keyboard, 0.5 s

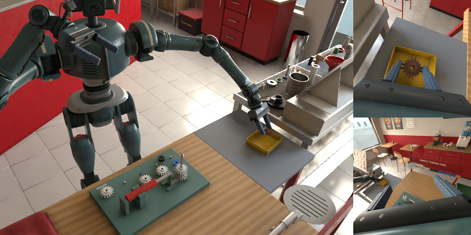R -189 389 803, 88 37 -29, -25 -14 -96, 110. L 481 898 1112, 44 79 -43, -69 -1 -72, 53. Base. Camera 977, 3 61 80, 100 -5 0

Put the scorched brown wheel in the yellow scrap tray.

L> a1 f31 s8 x5
